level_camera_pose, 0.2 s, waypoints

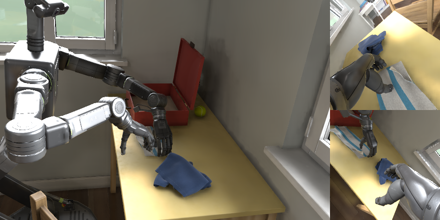R -60 656 1035, -1 100 0, 85 0 53, 81, tips 15 -1 124, 21 94 126, 4 95 125, -12 95 122, -27 94 107. L 30 797 1265, 0 100 1, -30 -1 95, 61, tips 14 -9 124, 21 -85 125, 4 -85 125, -13 -85 122, -28 -87 109. Base. Camera 818, 3 43 90, 100 -8 0
R485664509499600500585500553081t500500500i500500500m500500500r500500500l500500500 L508699566500600501470499595061t500500500i500500500m500500500r500500500l500500500 B500500500

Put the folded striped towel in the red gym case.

Ri500499500l499502500 L508700566500600501470499595061l500501500
